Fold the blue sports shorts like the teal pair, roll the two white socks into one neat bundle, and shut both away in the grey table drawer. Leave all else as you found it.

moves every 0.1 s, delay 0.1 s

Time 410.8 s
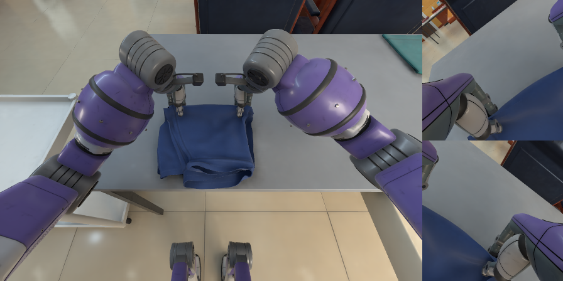C560 R524596338500599485500515599004t515529625i521548625m504548625r488546621e584571285 L480596339500599485500485401003t515467625i521450626m505450626r487451622e431583279 E500560

R500484501501500500500 L500484501
R500485502 L500485501501500500500
R500485502501500500500 L500485502
R500484501502500500500 L500485501501500500500
R500484501 L500484501502500500500
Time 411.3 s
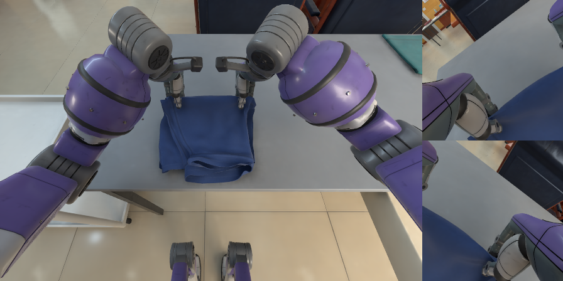C560 R524588339500599488500512599004t515529625i521548625m504548626r488546621e584568287 L480588339500599487500487401003t515467625i522450626m505450626r487451622e431579283 E500560

R500484501501500500500 L500484501502500500500
R500485501502500500500 L500485501e499492508
R500485501e502490506 L500485501501500500500e494488509
R500485501501500500500e505484508 L500485501502500500500e490485510
R500485501502500500500e507481507 L500485501502500500500e489483510
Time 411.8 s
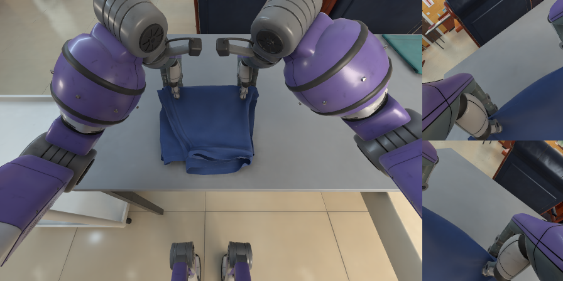C560 R524578340500600491500509600004t515529625i521548625m504548626r488546621e584563291 L480578340500600491500491400003t515467625i522450626m505449626r487451622e429574288 E500560

R500484501e508480507 L500484501e490482509
R500486501501500500500e506482506 L499486501501500500500e491484508
R500490500e505487504 L500490501501500500500e493488506
R500494500501501500500e504491502 L500493501501500500500e496492504
R500497500
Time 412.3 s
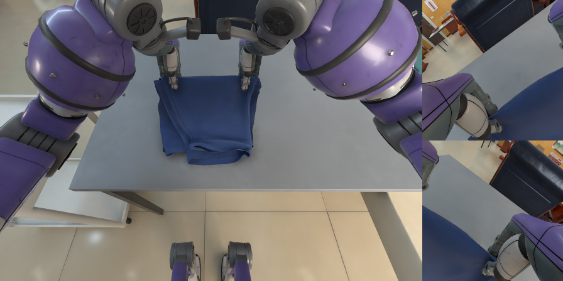C560 R524573340500600493500507600004t515529625i521548625m504548626r488546621e587554293 L480573341500600493500493400003t515467625i522450626m505449626r487451622e425566292 E500560

R500499500500500500500
hold
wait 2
R500497501 L500497500e498496502
R500493501 L500493500e496491504
R500489501501500500500e502489503 L500489501501500500500e494486506
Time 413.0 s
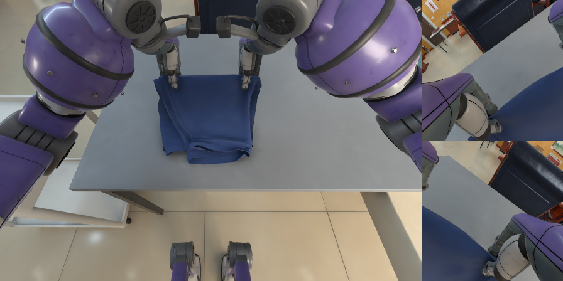C560 R524572340500600493500507600004t515529625i521548625m504548626r488546621e587553294 L480572341500600493500493400003t515467625i522450626m505449626r487451622e424564292 E500560

R501486502e505482504 L500486502e492482507
R501484502501500500500e506479505 L500484502501500500500e492480507
R500484502501500500500e505479504 L500484502501500500500e492480507
R500485502501500500500e503484503 L500484502501500500500e492479506
R500484502501500500500e500488503 L500484502501500500500e493479506
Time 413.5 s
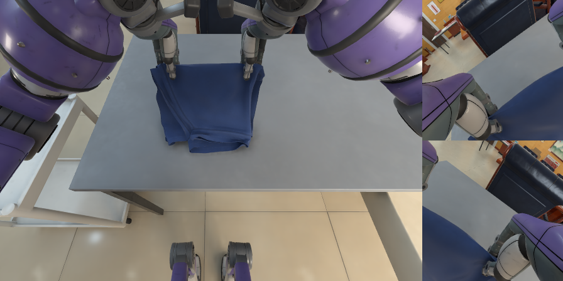C560 R524564341500600495500505600004t515529625i521548625m504548626r488546621e589543296 L480564342500600495500495400003t515467625i522450626m505449626r487451622e420553296 E500560

R500484502501500500500e501486503 L500485502501500500500e493479505
R500485502501500500500e503482502 L500485503501500500500e493479504
R501485502501500500500e502485502 L500484502502500500500e494479503
R501484502502500500500e500489502 L500484502e494479503
R500484502e501486502 L500485502e495479502
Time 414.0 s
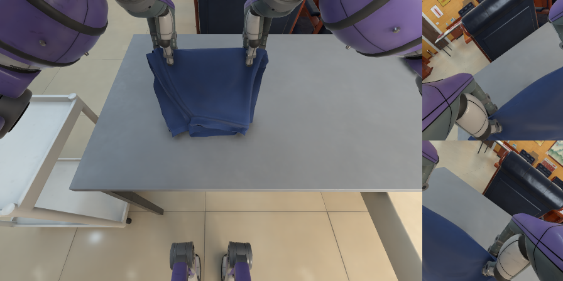C560 R524555343500600498500502600004t515529625i521548625m504548626r488546621e590536297 L480555343500600498500498400003t515467625i522450626m505449626r487451622e417542298 E500560

R500484503501500500500e502481501 L500484502501500500500e495478502
R500484502501500500500e501484501 L500484502e495478501
R500485502501500500500e499490501 L500485502501500500500e495480501
R500488502 L500488502e497484500
R500492501 L500492501501500500500e496488499
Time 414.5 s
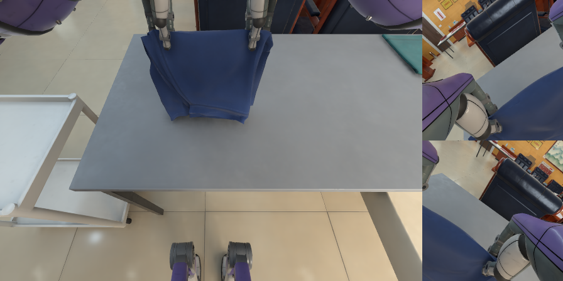C560 R524547344500600499500501600004t516529625i521548625m504548626r488546621e590529298 L480547344500600499500499400003t515467625i522450626m505449626r487451622e415531299 E500560

R500496500501500500500 L500495500
hold
R500499500
hold
hold
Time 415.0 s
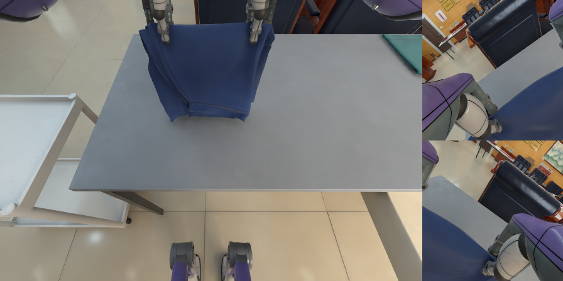C560 R524546344500600500500500600004t516529625i521548625m504548626r488546621e590528298 L480546344500600500500500400003t515467625i522450626m505449626r487451622e415529299 E500560

hold
hold
hold
hold
hold
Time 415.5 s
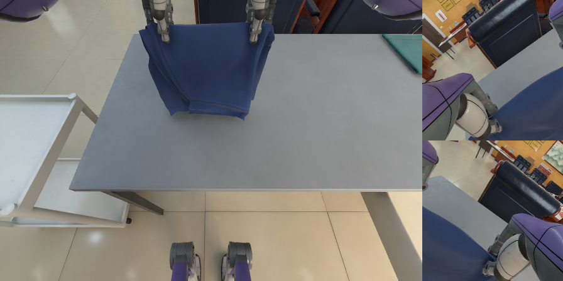C560 R524546344500600500500500600004t516529625i521549625m504548626r488546621e590528298 L480546344500600500500500400003t515467625i522450626m505449626r487451622e415529299 E500560

hold
hold
hold
hold
hold
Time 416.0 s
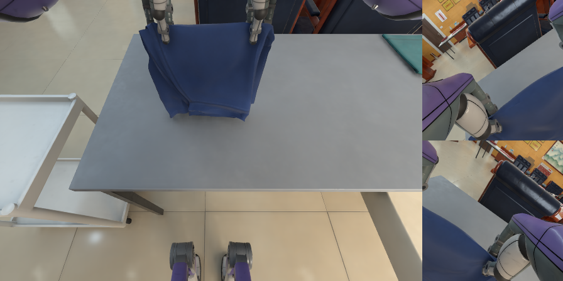C560 R524546344500600500500500600004t516529625i521549625m504548626r488546621e590528298 L480546344500600500500500400003t515467625i522450626m505449626r487451622e415529299 E500560

hold
hold
hold
hold
hold
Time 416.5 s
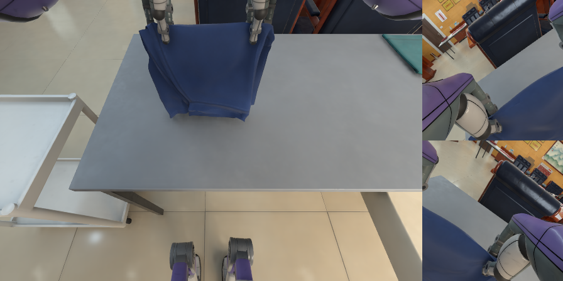C560 R524546344500600500500500600004t516529625i521549625m504548626r488546621e590528298 L480546344500600500500500400003t515467625i522450626m505449626r487451622e415529299 E500560

B499499500
B495497500
B487493500
B477487500
B469482500
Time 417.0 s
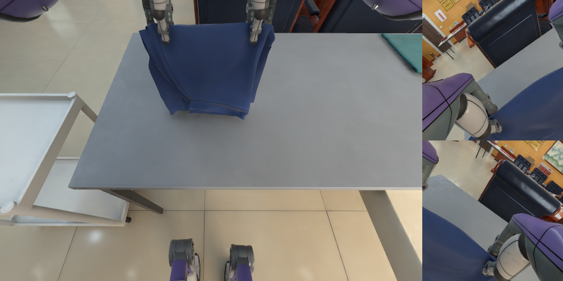C560 R524546344500600500500500600004t516529625i521549625m504548626r488546621e590528298 L480546344500600500500500400003t515467625i522450626m505449626r487451622e415529298 E500560

B462478500
B456475500
B450471500
B447469500
B444467500
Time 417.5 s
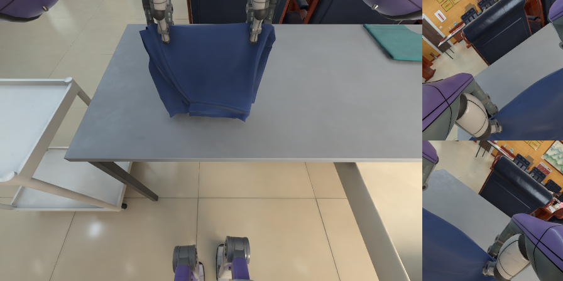C560 R524546344500600500500500600004t516529625i521549625m504548626r488546621e592528295 L480546344500600500500500400003t515467625i522450626m505449626r487451622e417529296 E500560

B443467499
L499500501 B442467499
B444468500
B447469500
B449471500
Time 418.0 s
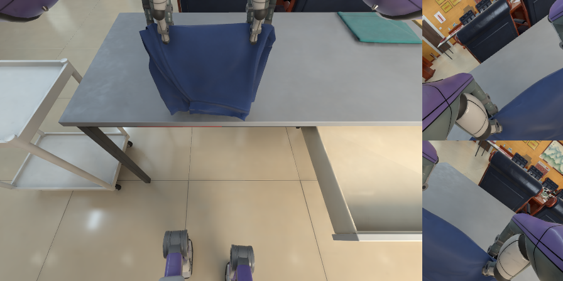C560 R524546344500600500500500600004t516529625i521549625m504548626r488546621e592529296 L480546345500600500500500400003t515467625i522450626m505449626r487451622e416529296 E500560

B455474500
B462478500
B469482500
B477486500
B485491500
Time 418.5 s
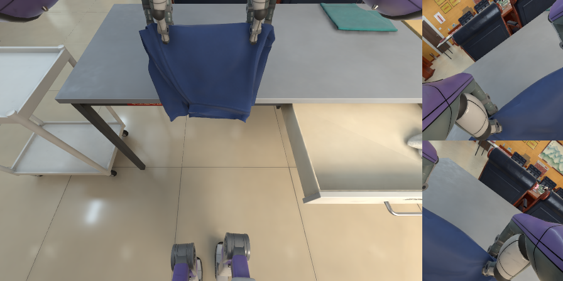C560 R524546344500600500500500600004t516529625i521549625m504548626r488546621e590529297 L480546345500600500500500400003t515467625i522450626m505449626r487451622e415529298 E500560

B494497500
B499499500
B500497500
B498493500
B497490500
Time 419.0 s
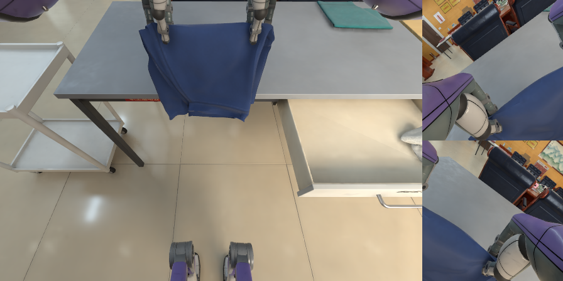C560 R524546344500600500500500600004t516529625i521549625m504548626r488546621e591528298 L480546344500600500500500400003t515467625i522450626m505449626r487451622e416529298 E500560

B496487500
B495484500
B495481500
Ri496473484 B495479500
B494477500
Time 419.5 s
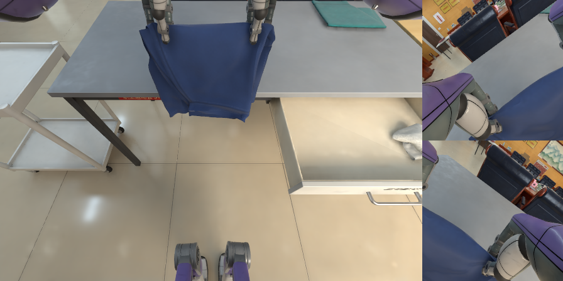C560 R524546344500600500500500600004t516529625i521549625m504548626r488546621e591528298 L480546345500600500500500400003t515467625i522450626m505449626r487451622e416529299 E500560

B493475501
B492473501
B492471500
B492469500
B491467500
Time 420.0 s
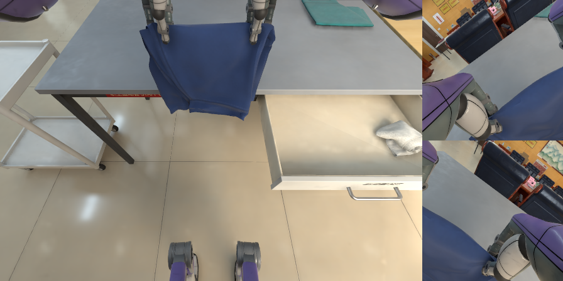C560 R524546344500600500500500600004t516529625i522549625m504548626r488546621e592528298 L480546345500600500500500400003t515467625i522450626m505449626r487451622e416529299 E500560

B491465500
B491464500
B490463501
B490462501
B490461500
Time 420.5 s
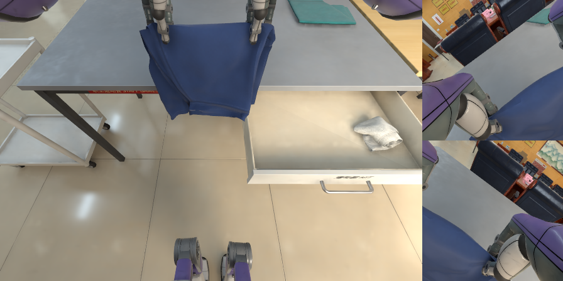C560 R524546344500600500500500600004t516529625i522549625m504548626r488546621e592528298 L480546344500600500500500400003t515467625i522450626m505449626r487451622e417529298 E500560

B490462500
B490461500
B489460501
B489460501
B490461500
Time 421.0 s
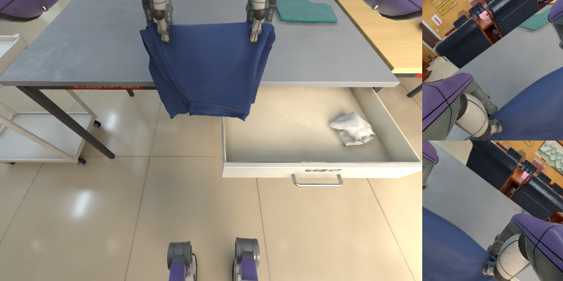C560 R524546344500600500500500600004t516529625i522549625m504548626r488546621e592528298 L480546344500600500500500400003t515467625i522450626m505449626r487451622e417529298 E500560

B490462500
B490463500
B491465500
B491465501
B491467501
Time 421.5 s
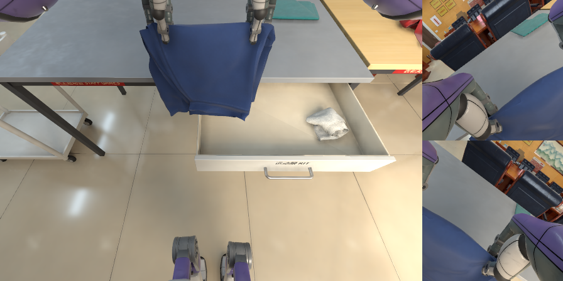C560 R524546344500600500500500600004t516529625i522549625m504548626r488546621e592528298 L480546345500600500500500400003t515467625i522450626m505449626r487451622e416529298 E500560

B491469500
B492470500
B493472500
B493474500
B494476500
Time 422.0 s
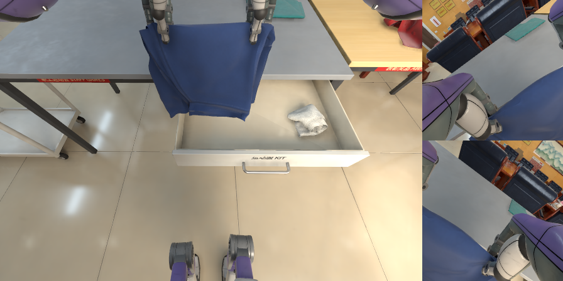C560 R524546344500600500500500600004t516529625i522549625m504548626r488546621e591528298 L480546344500600500500500400003t515467625i522450626m505449626r487451622e416529298 E500560

B495479501
B495482501
B495484500
B496487500
B498490500
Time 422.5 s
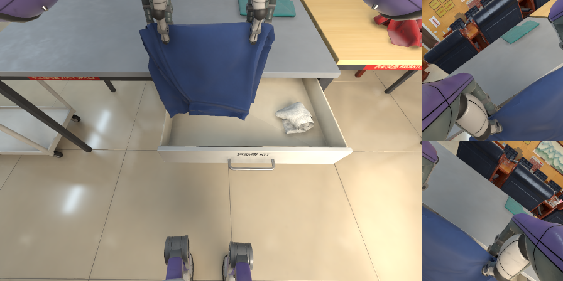C560 R524546344500600500500500600004t516529625i522549625m504548626r488546621e590528298 L480546345500600500500500400003t515467625i522450626m505449626r487451622e415529299 E500560

B499493500
B499495500
hold
hold
hold
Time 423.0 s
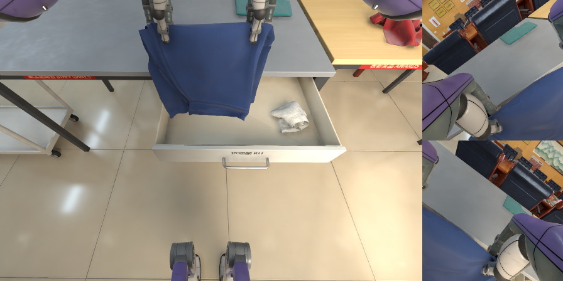C560 R524546344500600500500500600004t516529625i522549625m504548626r488546621e590528298 L480546345500600500500500400003t515467625i522450626m505449626r487451622e414529299 E500560

hold
hold
hold
hold
hold
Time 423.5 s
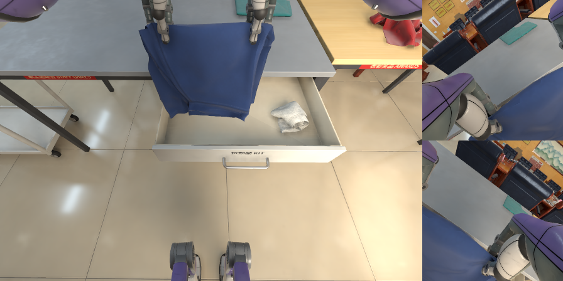C560 R524546344500600500500500600004t516529625i522549625m504548626r488546621e590528298 L480546344500600500500500400003t515467625i522450626m505449626r487451622e415529299 E500560

hold
hold
hold
hold
hold
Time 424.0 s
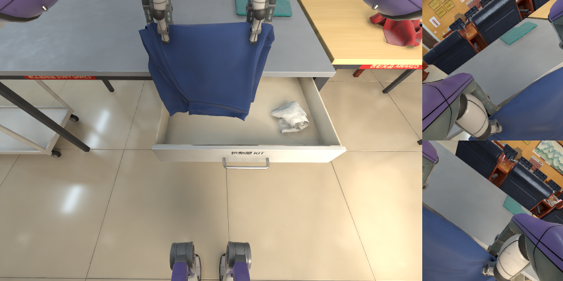C560 R524546344500600500500500600004t516529625i522549625m504548626r488546621e590528298 L480546344500600500500500400003t515467625i522450626m505449626r487451622e415529299 E500560

hold
hold
hold
hold
hold
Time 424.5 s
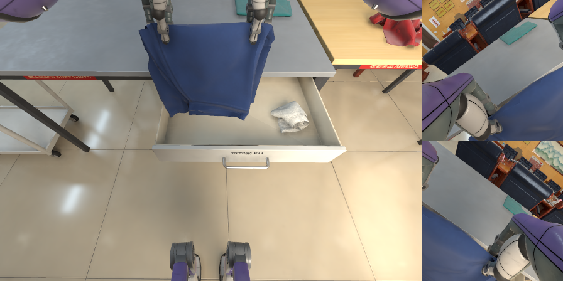C560 R524546344500600500500500600004t516529625i522549625m504548626r488546621e590528298 L480546344500600500500500400003t515467625i522450626m505449626r487451622e415529299 E500560

R500500500 L500500500
R501503499 L501503499
R501507498 L501507498
R502511498501500500500 L502511497501500500500
R503515497 L503515497
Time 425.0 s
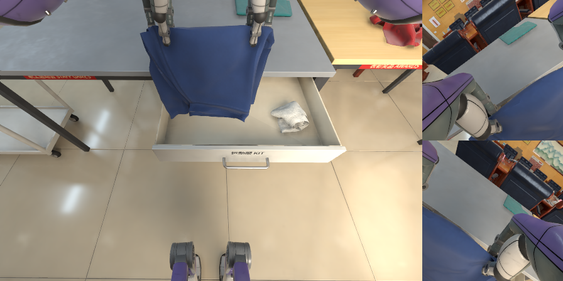C560 R524549344500600501500499600004t516529625i522549625m504548626r488546621e591530297 L481549344500600501500501400003t515467625i522450626m505449626r487451622e414531299 E500560

R504516496501500500500 L503517497501500500500
R504517497502500500500 L503517497502500500500
R503517497 L503517497
R503517497501500500500 L504517497501501500500
R503517497 L504517497501500500500
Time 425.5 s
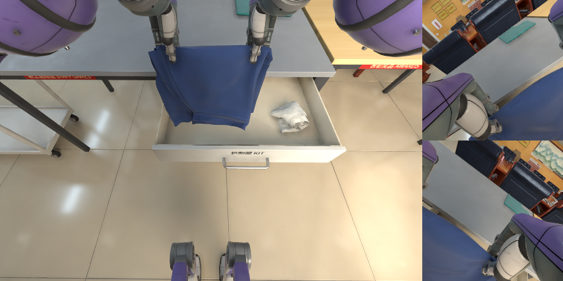C560 R526557342500600503500497600004t516529625i522549625m504548626r488546621e595536294 L482558343500600503500503400003t515467625i522449626m505449626r487451622e414537297 E500560

R503516497501500500500 L503516497502500500500
R503516497502500500500 L503516497
R503517497 L503517497501500500500
R503517498501500500500 L503517497
R503516499e506505494 L503517498501500500500e498505498
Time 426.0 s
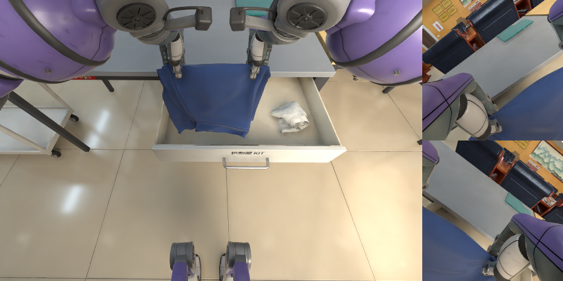C560 R528568341500600506500494600004t516530625i522549625m504548626r488546621e598541291 L484568341500600505500505400003t515467625i522449626m505449626r487451622e413542296 E500560

R502517499501500500500 L502517499502500500500e498506497
R502517500502500500500 L501516501
R501516503 L501516503501500500500
R501516505 L500516505501500500500
R501516507501501500500 L500516507
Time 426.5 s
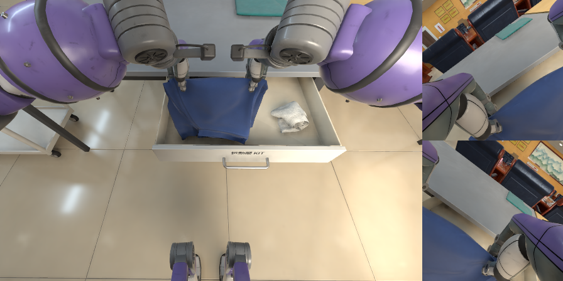C560 R529577342500600508500492600004t516530625i522549625m504548626r488546621e599545288 L485577342500600508500508400003t515467625i522449626m505449626r487451622e413547295 E500560

R500515508 L500515508501500500500
R500515509501500500500 L501514509
R501513510 L501514510501500500500
R501513510501500500500 L501514511
R500513511 L500513511501500500500
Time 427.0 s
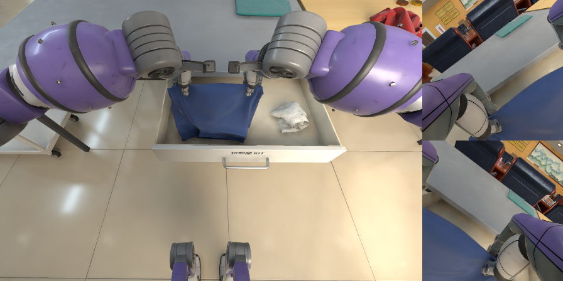C560 R529585346500600509500491600004t516530625i522549625m504548626r488546621e598549288 L485585347500600509500509400003t515467625i522449626m505449626r487451622e414551294 E500560

R500513511501500500500 L500513510
R501513511502500500500 L500513511502500500500e502503500
R501513511 L500513511e502502500
R500513511 L500513511
R500513512501500500500 L500513512501500500500
